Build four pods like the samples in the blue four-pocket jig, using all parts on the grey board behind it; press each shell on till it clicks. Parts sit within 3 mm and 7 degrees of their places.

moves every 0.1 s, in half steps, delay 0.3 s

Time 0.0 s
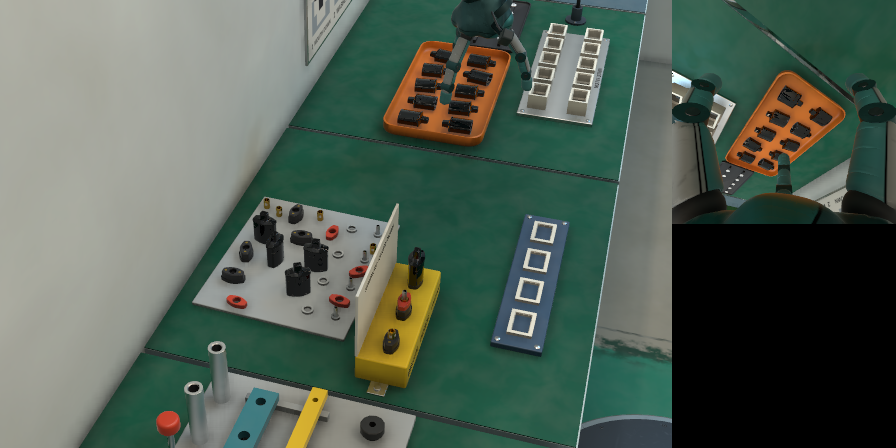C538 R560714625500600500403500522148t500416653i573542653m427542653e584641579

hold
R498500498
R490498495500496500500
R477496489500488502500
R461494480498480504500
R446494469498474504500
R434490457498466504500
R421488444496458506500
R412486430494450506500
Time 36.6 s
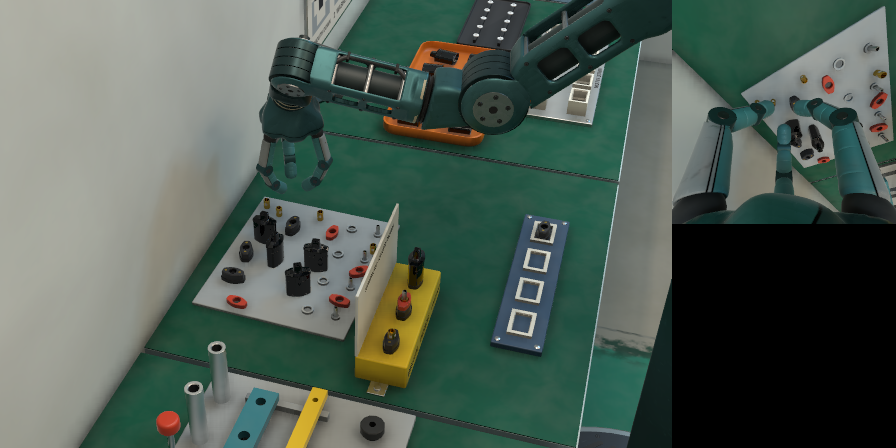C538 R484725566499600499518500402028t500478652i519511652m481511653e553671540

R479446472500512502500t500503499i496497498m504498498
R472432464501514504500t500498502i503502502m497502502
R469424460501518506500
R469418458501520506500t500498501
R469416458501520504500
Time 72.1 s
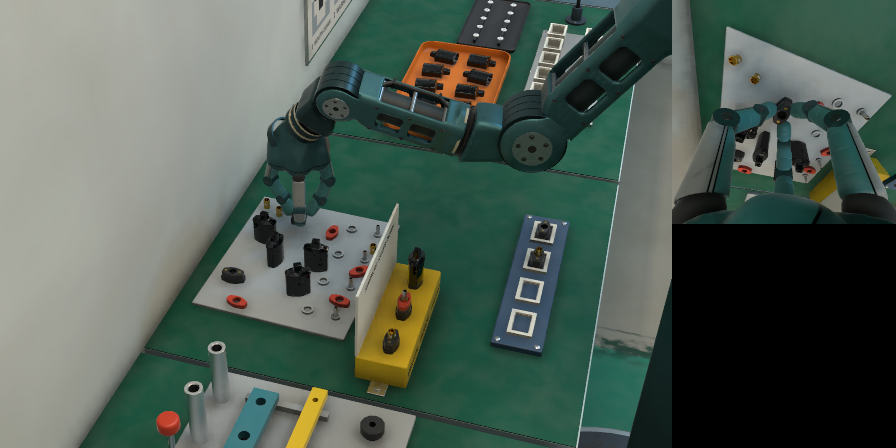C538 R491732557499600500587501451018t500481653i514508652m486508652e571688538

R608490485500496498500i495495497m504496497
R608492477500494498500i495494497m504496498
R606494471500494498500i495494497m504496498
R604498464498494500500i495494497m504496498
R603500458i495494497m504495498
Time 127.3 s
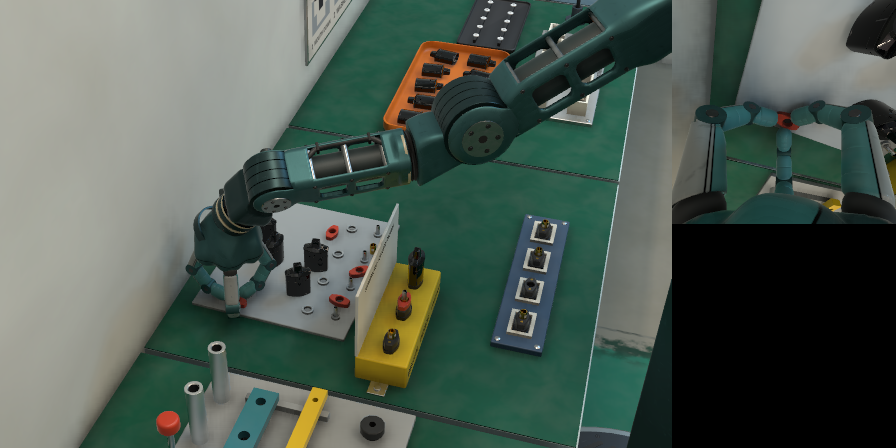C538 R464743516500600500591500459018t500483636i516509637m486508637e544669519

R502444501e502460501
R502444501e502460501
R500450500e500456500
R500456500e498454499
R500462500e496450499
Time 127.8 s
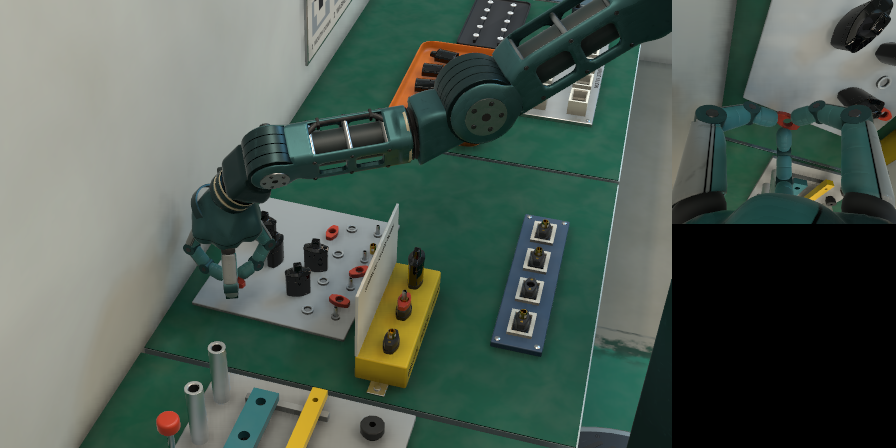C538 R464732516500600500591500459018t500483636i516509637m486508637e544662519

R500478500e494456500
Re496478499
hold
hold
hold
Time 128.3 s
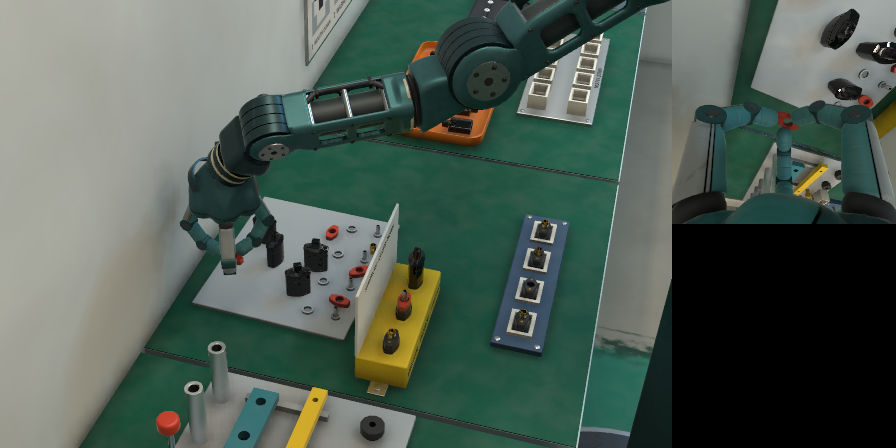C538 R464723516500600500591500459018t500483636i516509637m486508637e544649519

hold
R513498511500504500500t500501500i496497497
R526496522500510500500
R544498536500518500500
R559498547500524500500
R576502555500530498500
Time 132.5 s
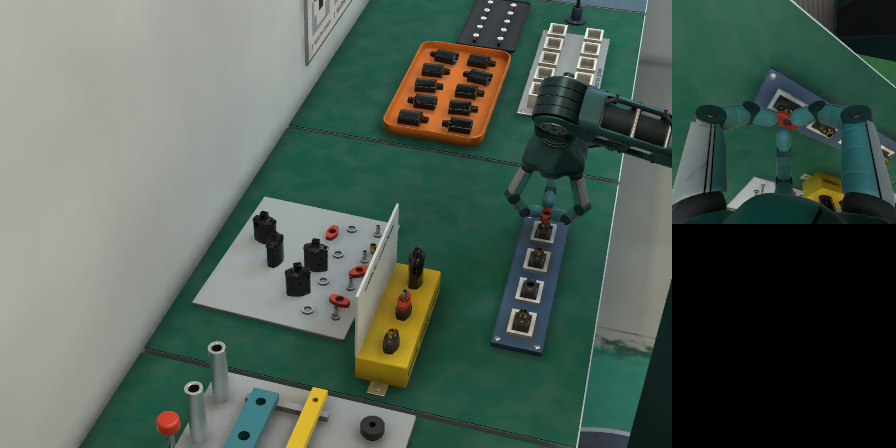C538 R580734555500600499470499405018t500483636i515509637m486508637e640683526

R500512500i496497497
R500512500i496497497
R500510500i496497497
R500506500i496497497
R500504500i496497497
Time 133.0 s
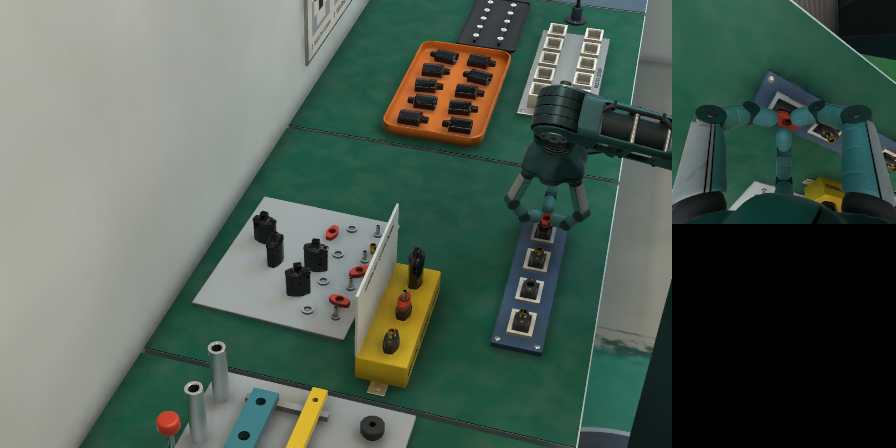C538 R580737555500600500469500405018t500483636i515509637m486508637e640683527

Ri496497497
R500500500i496497497
Ri496497497
Ri497497498m503498498
Rt500501500i499499499m501499499
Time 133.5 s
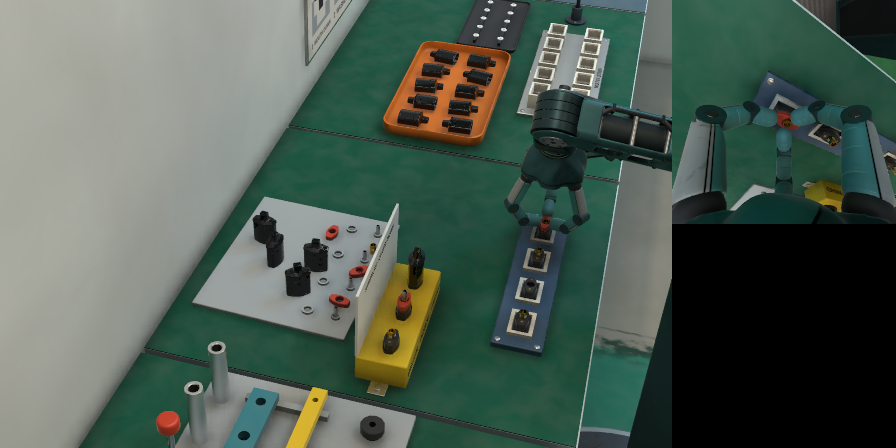C538 R581738555500600500469500405018t500483636i515509637m486508637e640683527

Rt500499500i501500500m499500500
Rt500498500i501501500m499501500
Rt500497500i502501500m498501500
Rt500495500i504502500m495503500
hold
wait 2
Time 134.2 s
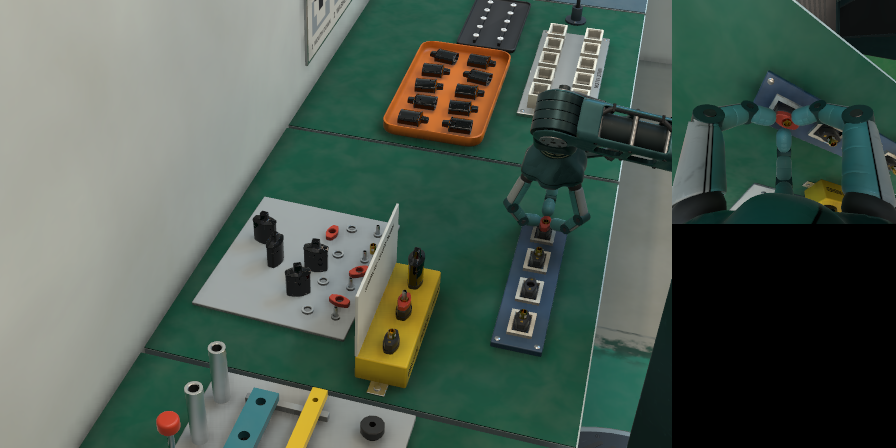C538 R580738555500600500469500405021t500480636i517510637m484509637e640683527

hold
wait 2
R496486499
R490474500500498500500
R467470500500494500500
R444472500500488500500
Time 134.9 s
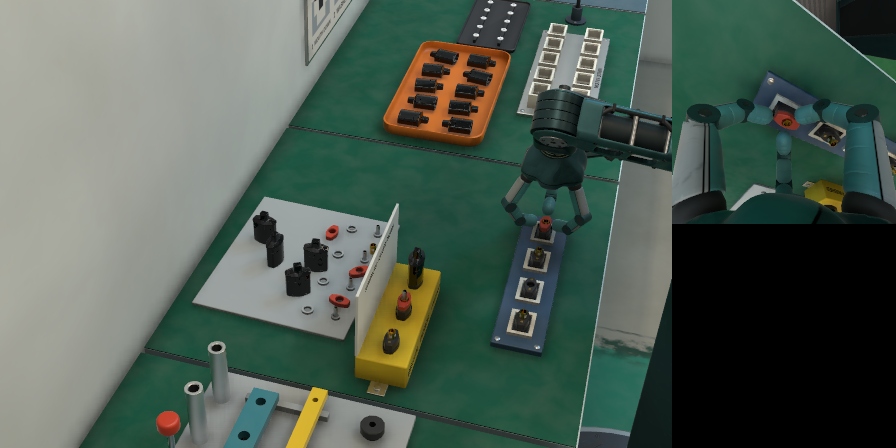C538 R580738555500600500469500405029t500477636i520511637m480511637e640683527

R421476499500484500500
R407482501500482498500
R401488500500480498500
R399490501498478500500
R399492501499478502500
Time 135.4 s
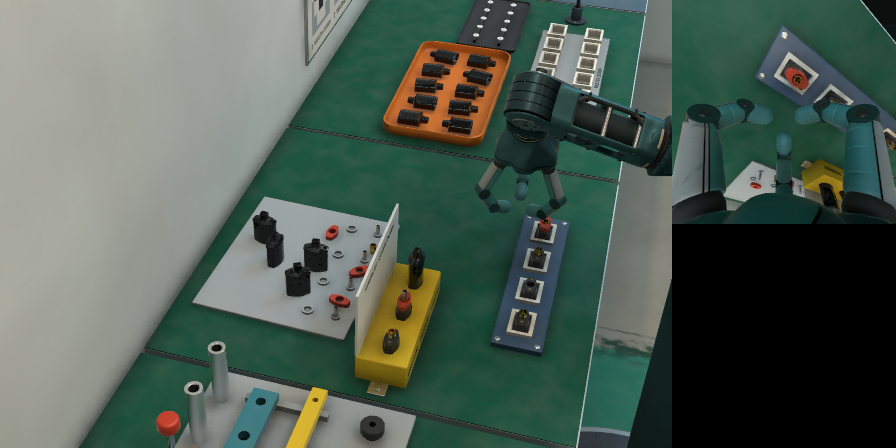C538 R567730554500600500478500402029t500477636i520511637m480511637e630686529

R399494501500480502500
R399498501500480502500
R399498501500480500500
R399498499500480500500
R399500499500478502500
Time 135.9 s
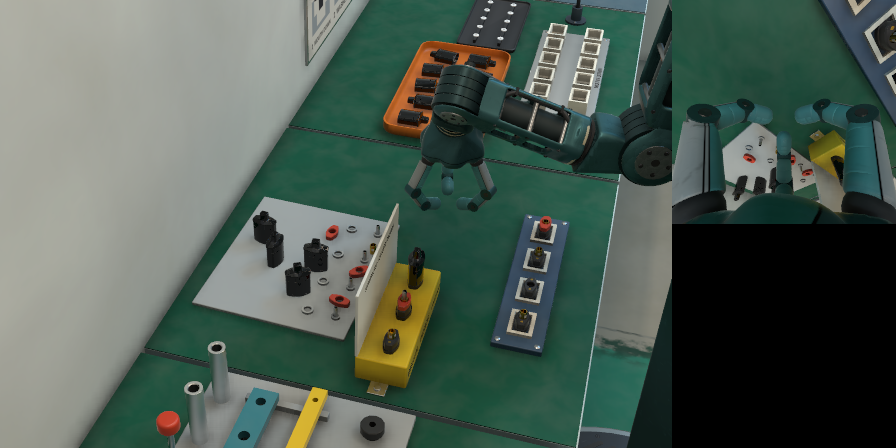C538 R540728555501600500497500400029t500477636i520511637m480511637e605687532

R403500500500480502500
R405500501500480502500
R416502501499482502500
R430502499499486502500
R451500500500490502500
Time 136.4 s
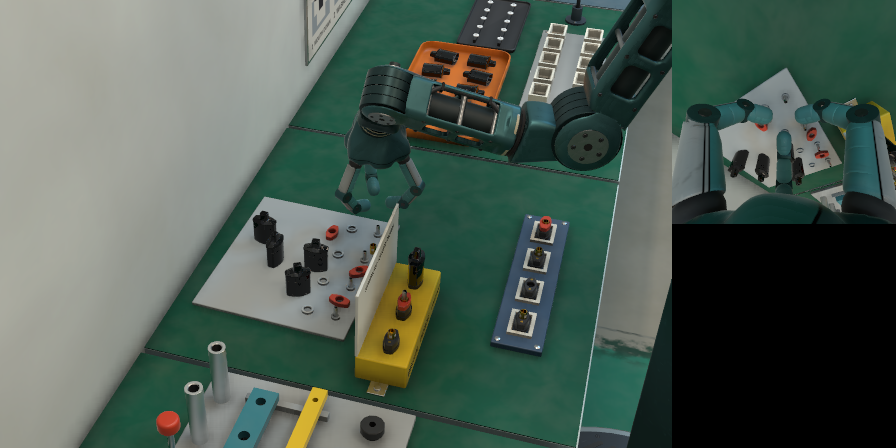C538 R513728555501600500516500401029t500477636i520511637m480511637e583681533

R467500500500492502500
R484500500
hold
hold
hold
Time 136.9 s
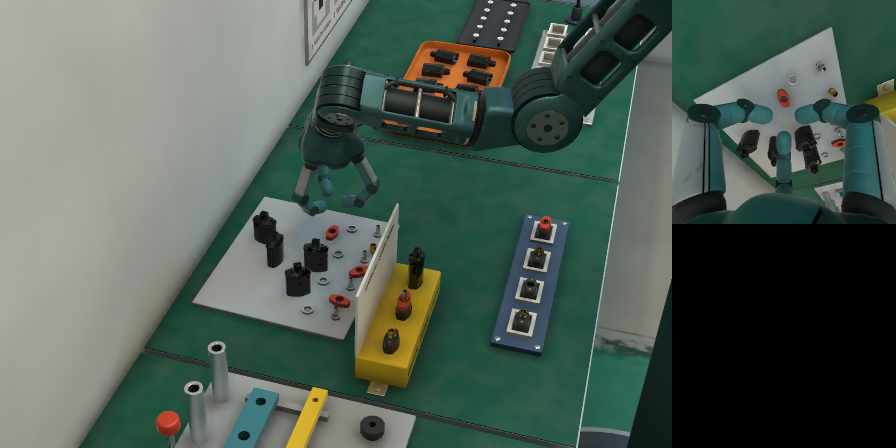C538 R498729555501600500527500404029t500477636i520511637m480511637e569675534

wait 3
R500506500
R500514500
R500522500
R500530500
R500536500
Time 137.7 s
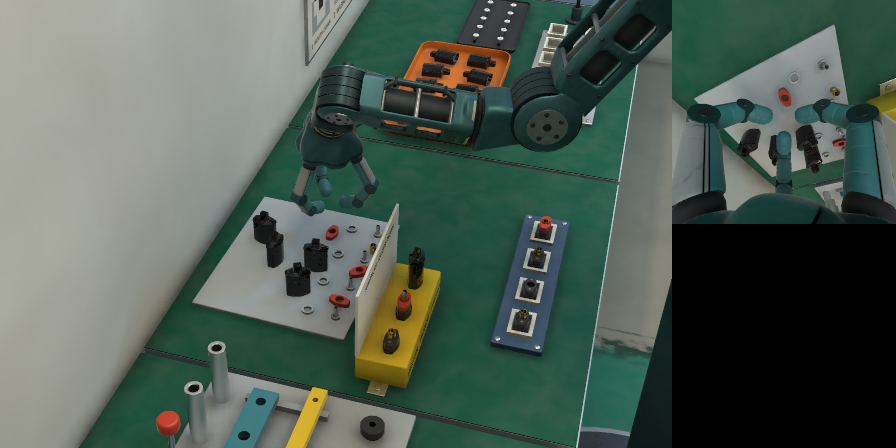C538 R498730555500600500527500404029t500477636i520511637m480511637e569674534

R500538500
R500536500
R500530500
R500522500
R500514500
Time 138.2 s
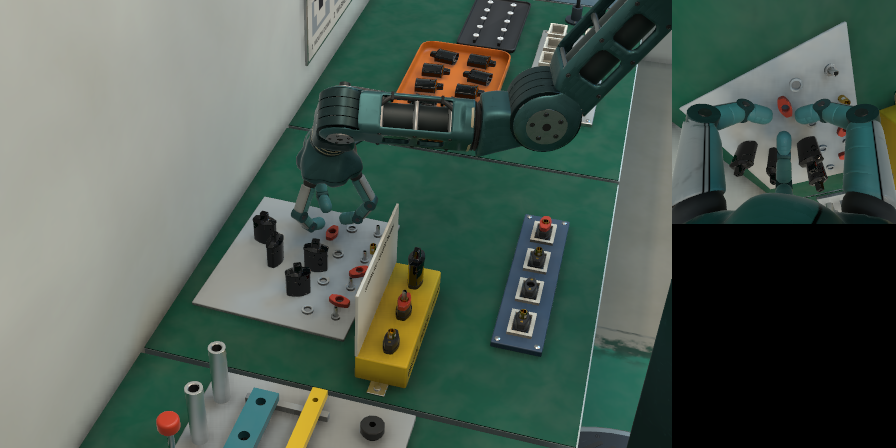C538 R498739555501600500527500404029t500477636i520511637m480511637e568674534

R502508500
hold
hold
Rt500503501i497499500m503498500
Rt500505501i496497500m505497500
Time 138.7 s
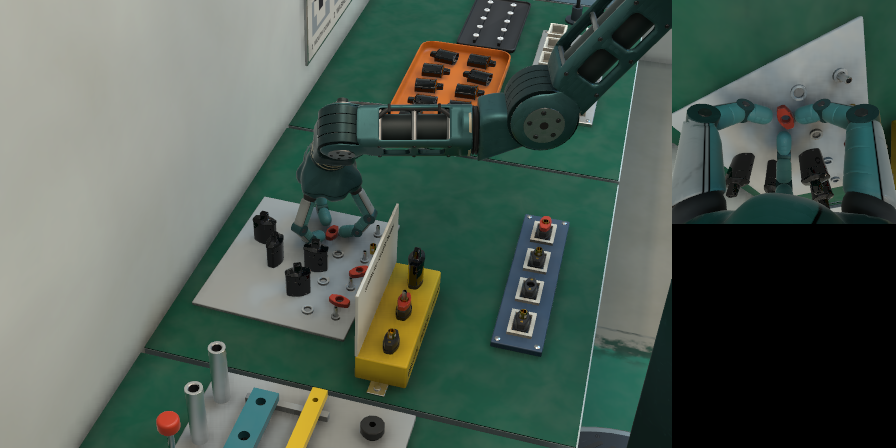C538 R498743555500600500527500404029t500477636i520511637m480511637e568674534

Rt500505500
Rt500505500i495497500m505497500
Rt500504500i495497500m505497500
Rt500499500i499500500m501500500
Rt500501498i497498497m503498497
Ri496498496m504498496
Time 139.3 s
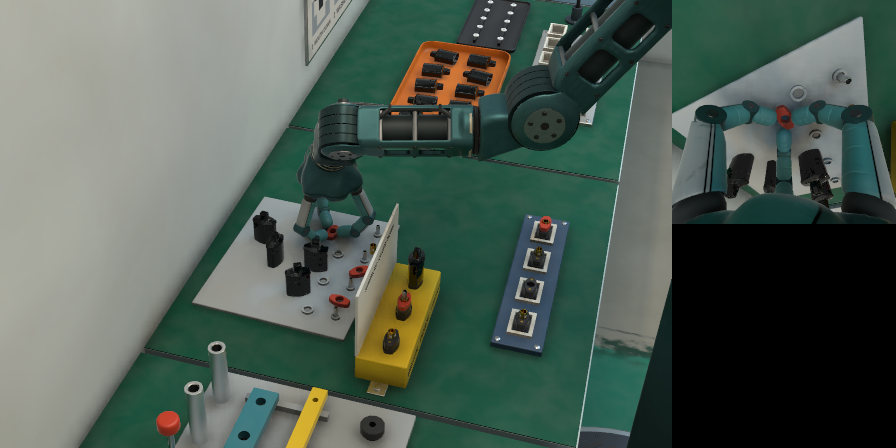C538 R498743555500600500527500404019t500482637i515509637m485509637e568674534

Rt500502498
hold
hold
hold
R500484500
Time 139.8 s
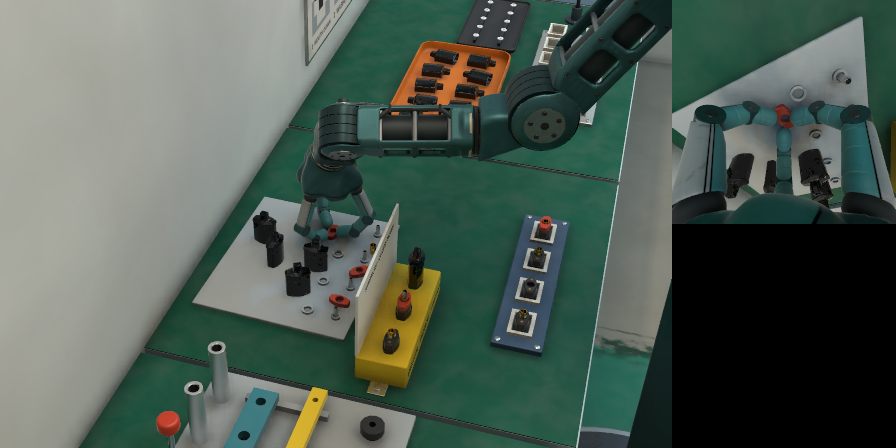C538 R498743555500600500527500404018t500482636i515509636m486508637e568674534

R502468500
R510450498
R519438495
R541430490
R562432484
R580444482500498498500
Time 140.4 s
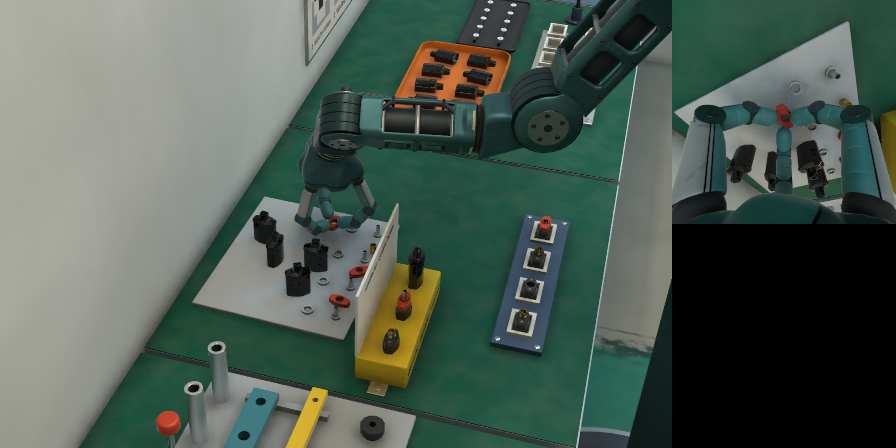C538 R499737554500600500527500404018t500482636i515509636m486508637e570675534

R590456480
R596468478498498499500
R599476475498498499500
R601486477
R601494477499498496500
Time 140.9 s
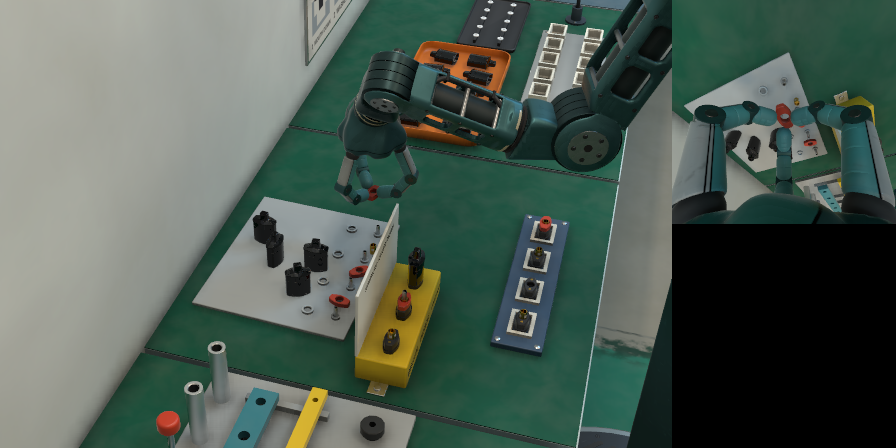C538 R518720550499600500528500404018t500482636i515509636m486508636e588683531

R601502477m502499499
R601508475500498498500
R599514475498498499500
R597522478498498499500
R594534479
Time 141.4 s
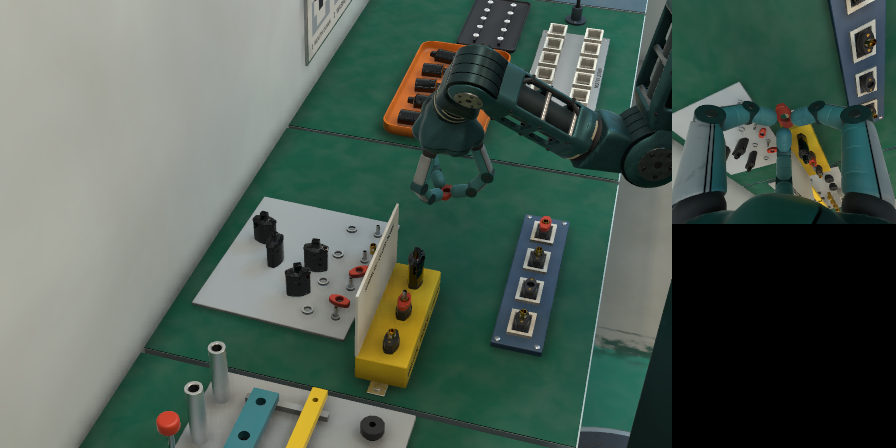C538 R542717544500600499529499404018t500482636i515509636m486508636e607687531

R586542481500498498500i497498498
R566550485
R545552489
R523544494
R510534498
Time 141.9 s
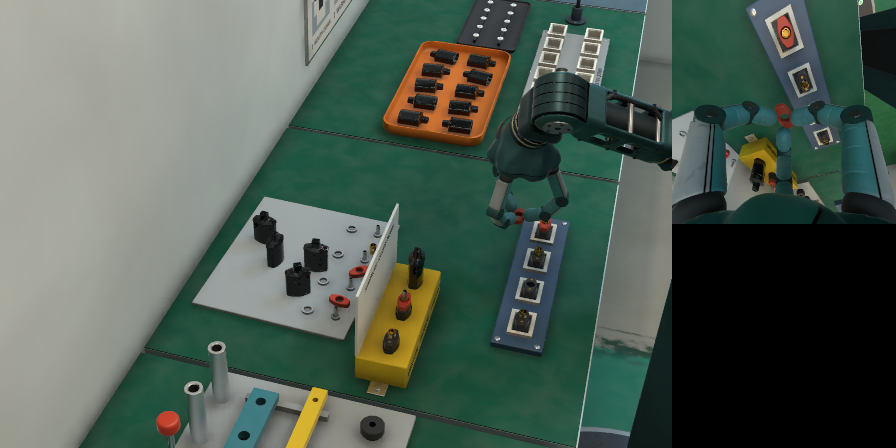C538 R568724538501600498531498405018t500482636i515509636m486508636e635685536

R501518498
R500506498
R500500500i497497498m501499499
hold
hold
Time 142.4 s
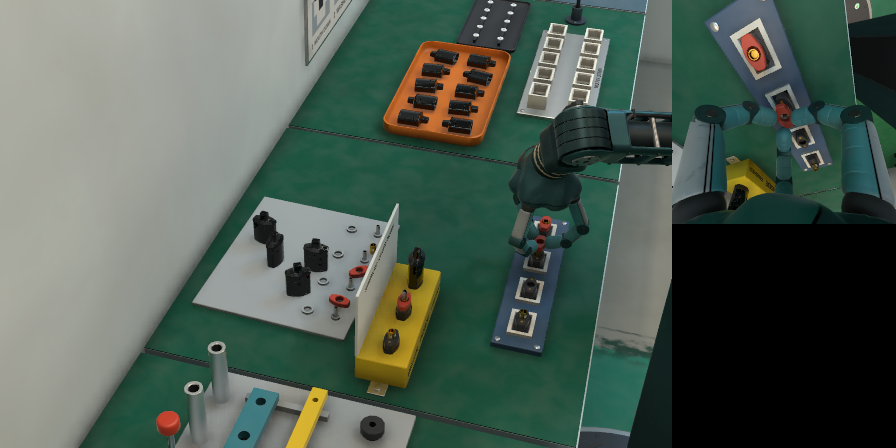C538 R574734536501600498531498405018t500482636i515509636m486508636e642682540

hold
hold
R500500500500498498500
R500502500500496498500
R500506500
R500510500
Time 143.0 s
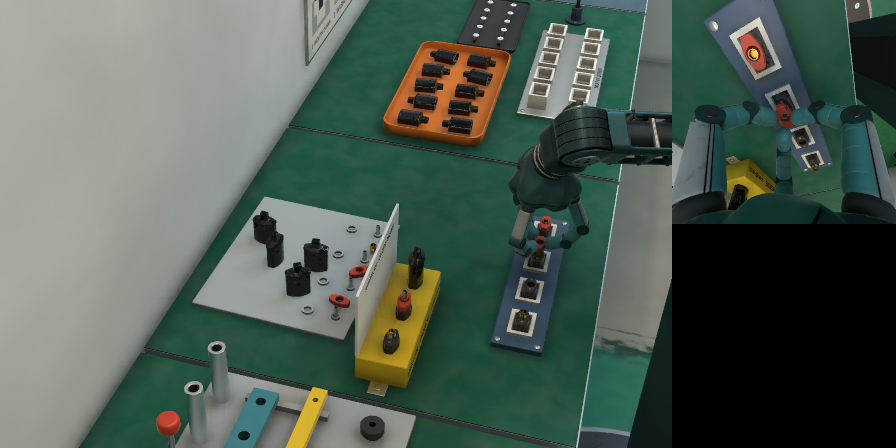C538 R574734536501600498531498405018t500482636i515509636m486508636e642682539

R500512500
R500512500
R500510500
R500506500
hold
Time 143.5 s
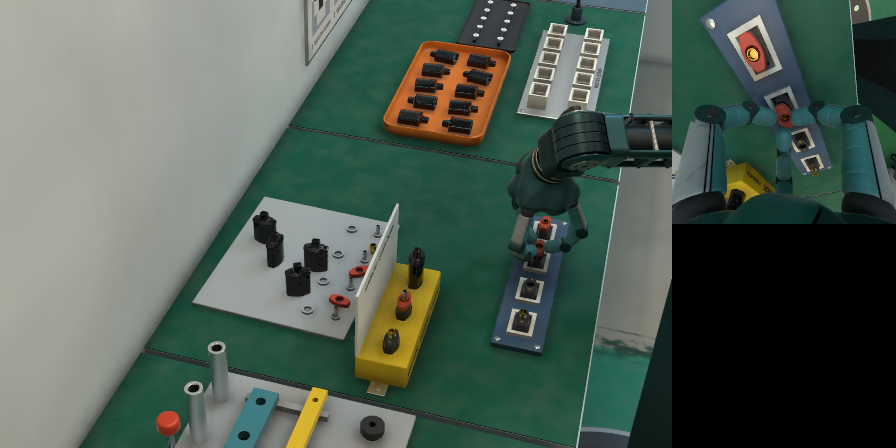C538 R574737536502600498533497406018t500482636i515509636m486508636e642682539

R500502500
hold
R500500500i497497498m501499500
Ri498498499
Rt500501500i499499500m501500500
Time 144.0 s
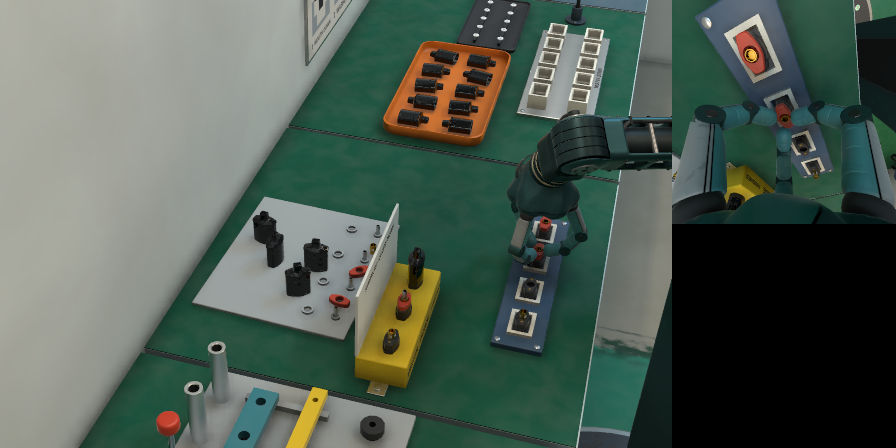C538 R574738536502600498533497406018t500482636i515509636m486508636e642682539

Rt500499500i501500500m499500500
Rt500498500i501501500m498501500
Rt500497500i502501500
Rt500495500i505503500m494503500
hold
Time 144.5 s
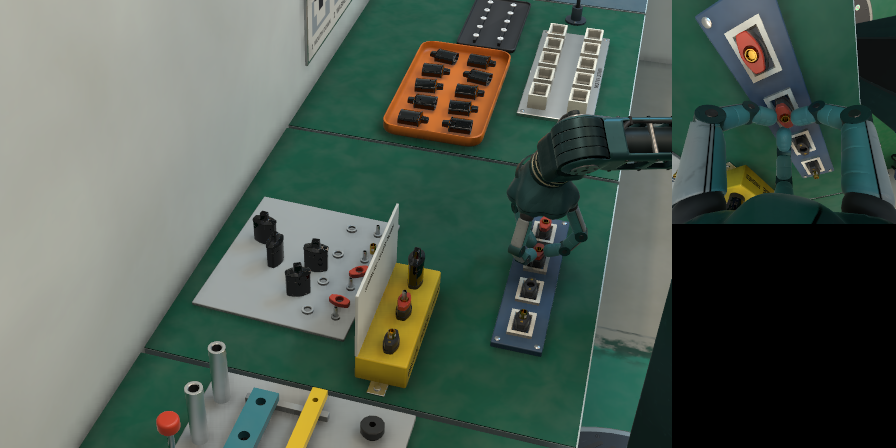C538 R574738536502600498533497406018t500482636i515509637m486508637e642682539

hold
hold
hold
hold
hold
R500484500
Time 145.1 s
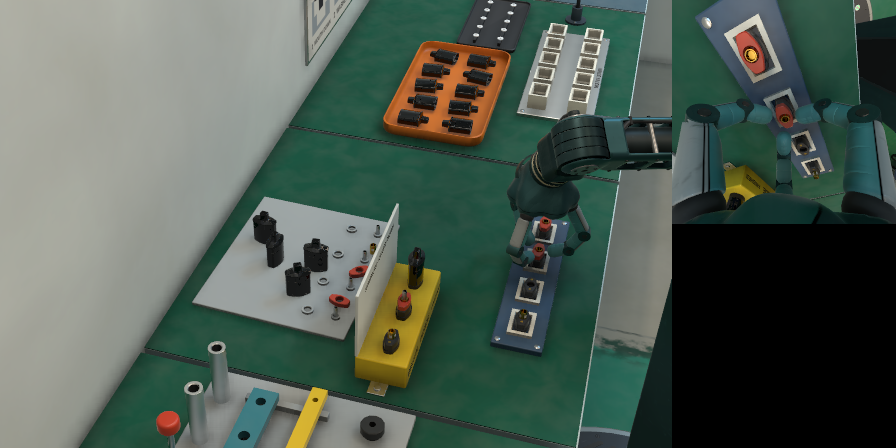C538 R574738536502600498533497406030t500476636i520512637m480512637e642682539

R496466499500498500500t500501500i499500500m501500500
R477450498500494500500t500503499i497498498m503498498
R456440497500488498500t500502500i498499500m501499500
R435436496500482498500t500502499i497498498m503499498
R419436496500478498500t500500501i500500501m499500501
R410438496500474500500
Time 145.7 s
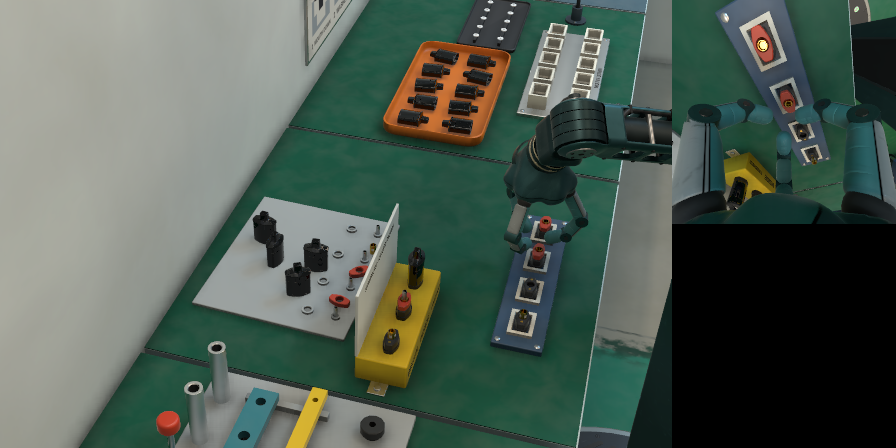C538 R571730536502600498536497407027t500478636i519511636m481511636e640683539

R406442495500472500500
R403448493500472498500
R400454494500472498500
R398462495498470500500
R395470493498470500500
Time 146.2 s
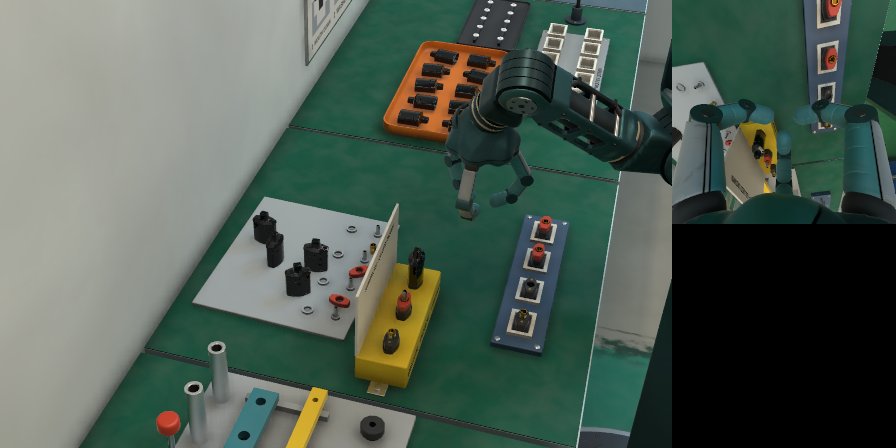C538 R549714535504600498555496417027t500478637i518511637m481511637e616687532

R393486494498470500500
R397508493498472500500
R419544496498476500500
R441574496500482500500
R470584497500492502500
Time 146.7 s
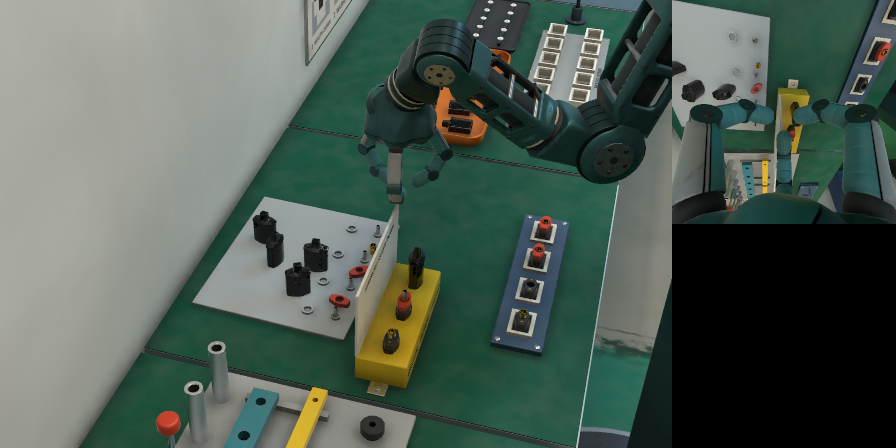C538 R521706533506600498576494435027t500478637i518511637m481511637e589683528

R493580498
R504564499
R504544501
R502524501
hold
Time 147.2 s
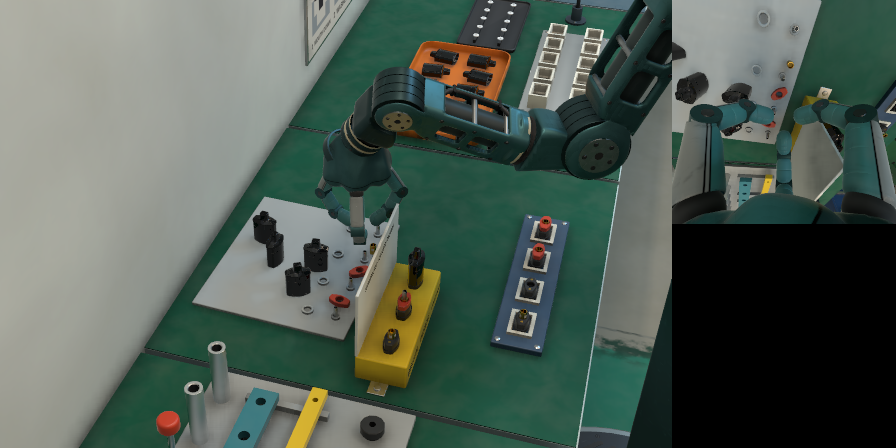C538 R510725532507600498582493444027t500478637i519511637m481511637e584682529

hold
hold
hold
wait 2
R500506500
R500514500
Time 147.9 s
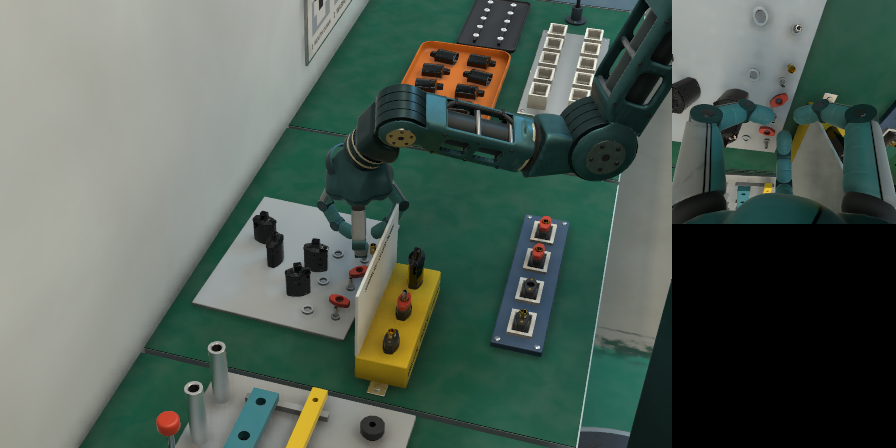C538 R510729532506600498582494443027t500478637i519511637m481511637e586683529

R500522500
R500528500
R500534500
R500538500
R502536500
R502530500
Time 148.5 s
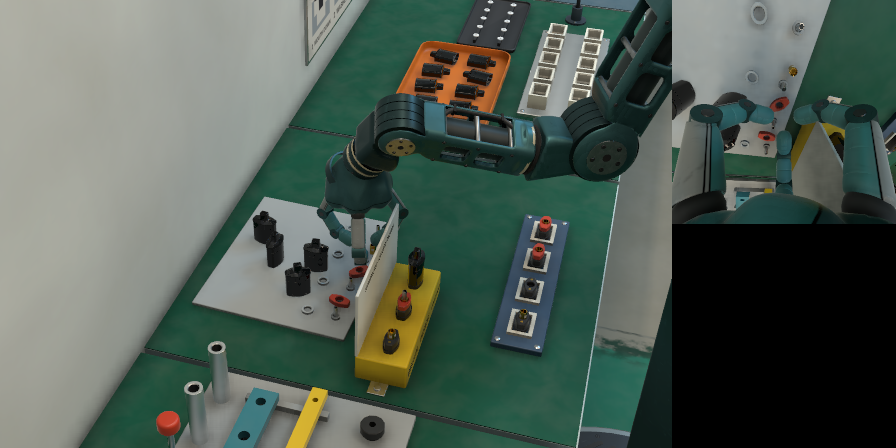C538 R510734532506600498582494443027t500478637i519511637m481511637e587683529

R500522500
R500514500
R500508500
hold
R500500500
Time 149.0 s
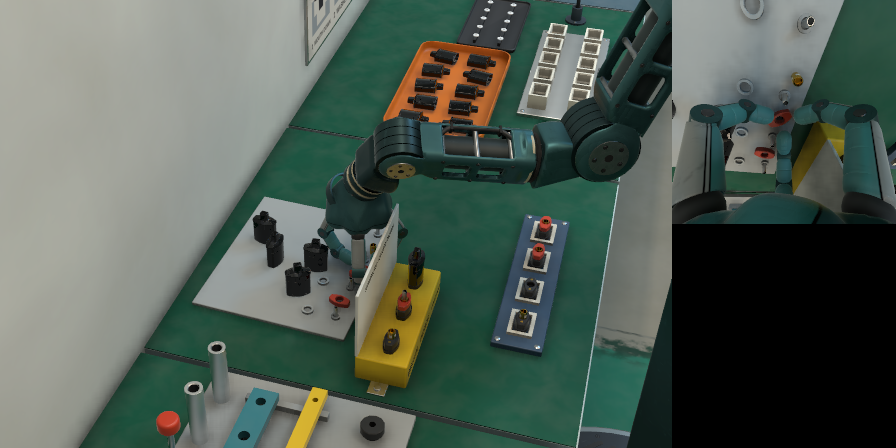C538 R510742532506600498582494443027t500478637i519511637m481511637e587683529

Rt500503500i497498500m503498500
Rt500505500i495497500m505497500
Rt500505500
Rt500505500i495497500m505497500
Rt500504500i495497500m505497500
Rt500501499i497498498m503498498
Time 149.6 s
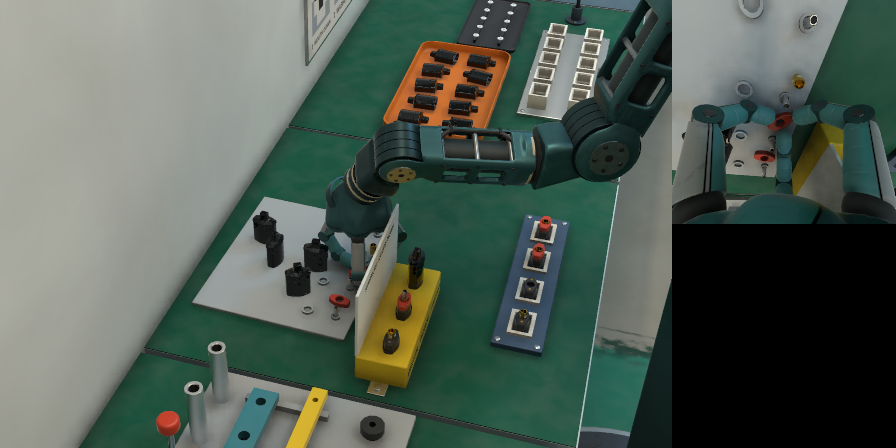C538 R510743532506600498582494443020t500482637i515509637m484509637e587683529

Rt500502497i496497496m504497496
hold
hold
hold
R500492500
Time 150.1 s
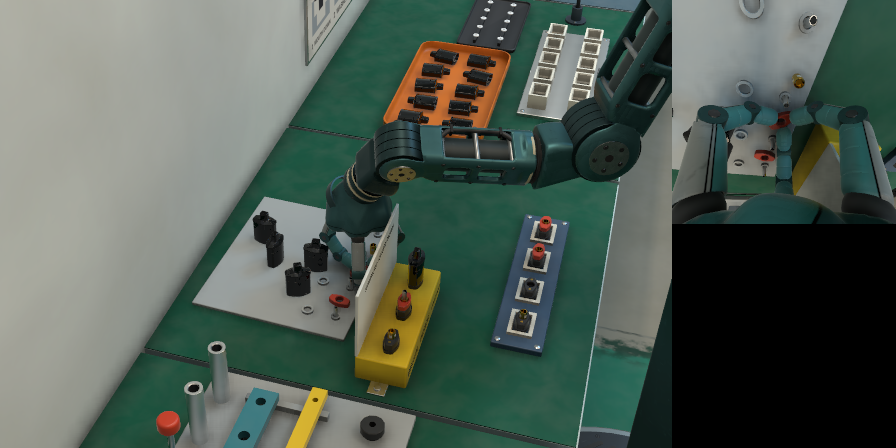C538 R510743532506600498582494443017t500483637i514508638m485508638e587683529

R500482500
R500474500
R500468500
R500456500
R500446500
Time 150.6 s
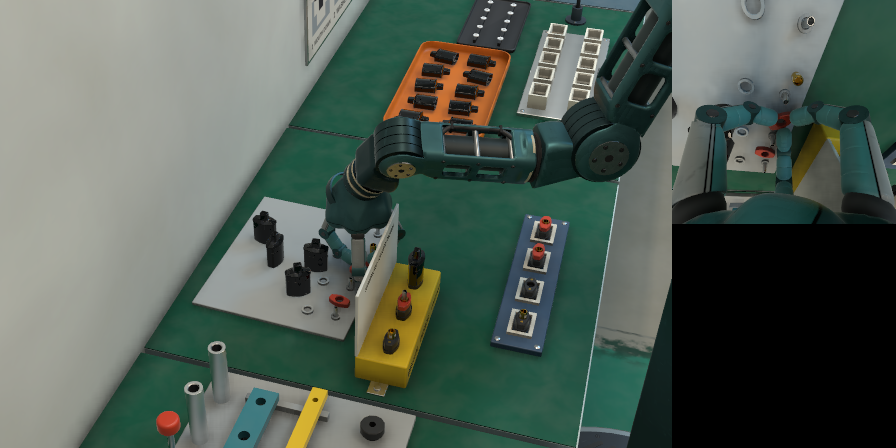C538 R510739532506600498582494443017t500483637i514508637m485509637e587683529

R500434500
R500420500
R504408499500498500500
R511402495500494500500
R531408484498486499500
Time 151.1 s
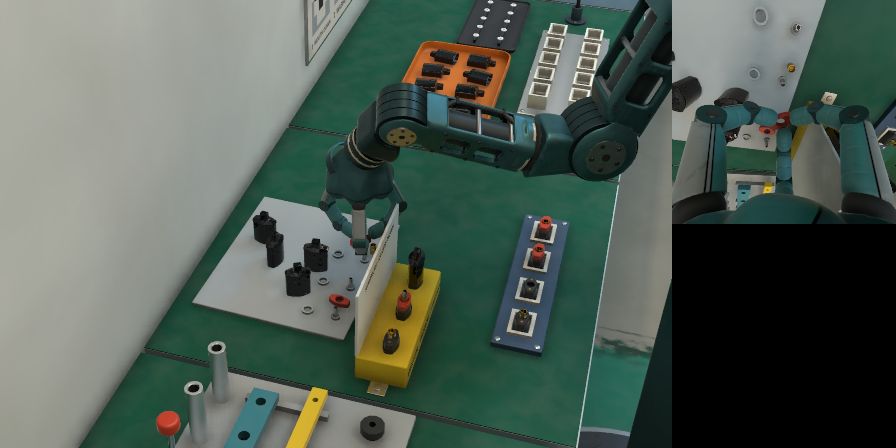C538 R510726532506600498582494443017t500483637i514508637m485509637e586683529

R551422473498478499500
R569454464500470500500
R581484459500466500500
R586510458498464499500
R586526456498462499500
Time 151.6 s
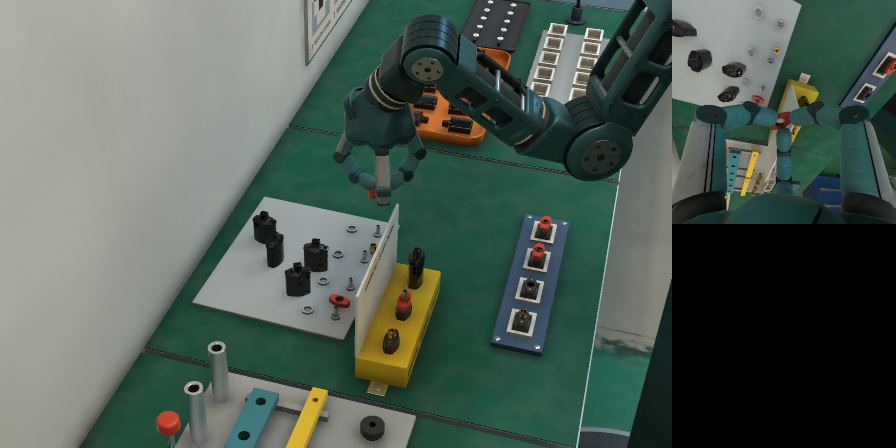C538 R518703528505600498589495454017t500483637i514508637m485508637e584682528

R584540456498462500500
R584548456498464500500
R582554459498466500500
R579560460498466500500
R573564463498468500500
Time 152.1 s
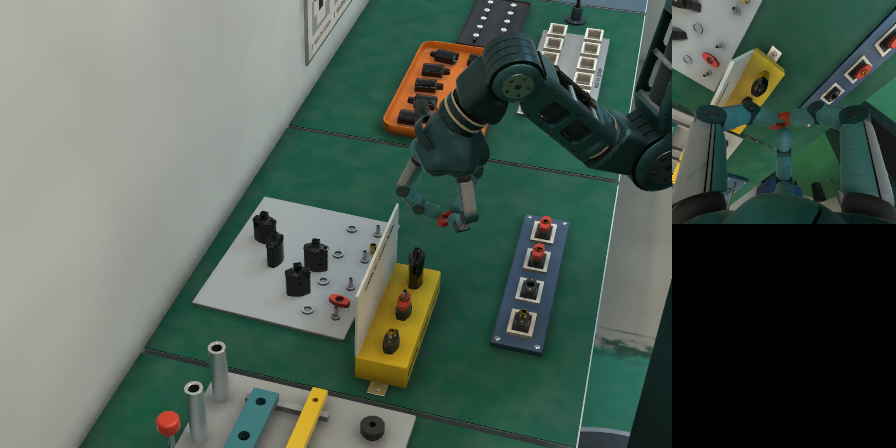C538 R540708517504600499599496486017t500483637i514508637m485508637e605687529

R568568466498472500500
R557566471498476500500t500502499m504497496
R544558479498482500500
R526546487498488499500
R513534493
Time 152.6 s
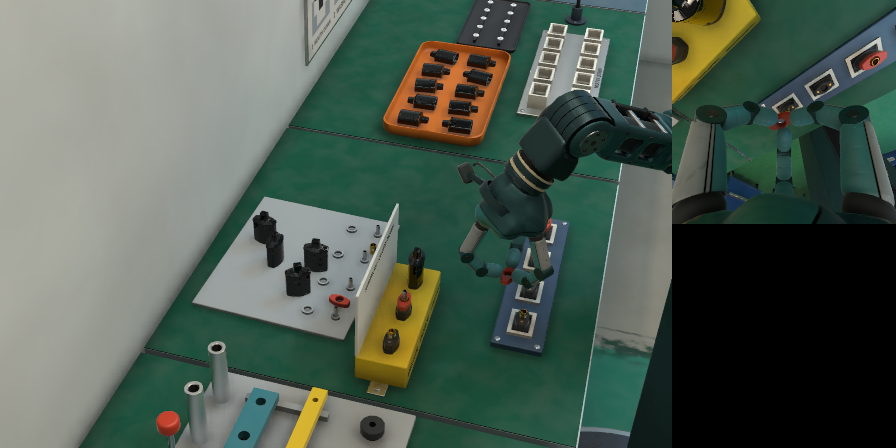C538 R560725507504600500599496515017t500483637i514508637m485508637e629686539

R503518497500498500500
hold
R500500500
hold
hold
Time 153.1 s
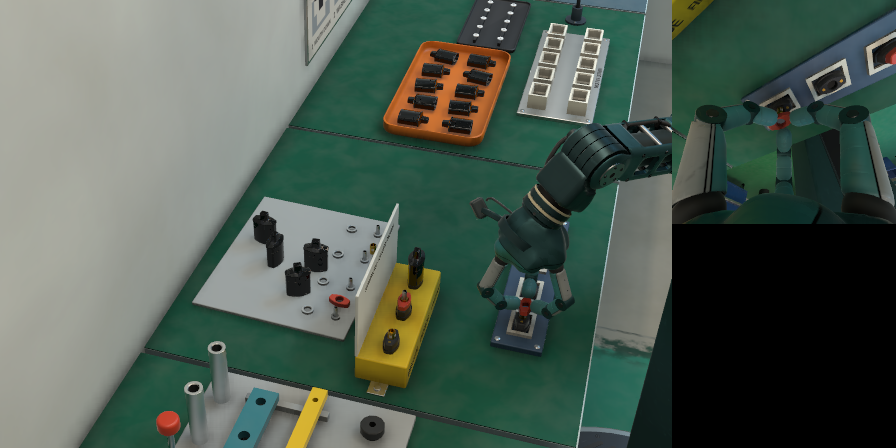C538 R565734504504600500597496522017t500483637i514508637m485509636e634684545

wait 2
R500502500502502501500
R498504500503504503500
R498506500
R500510502
R502512500
R500512500502500500500
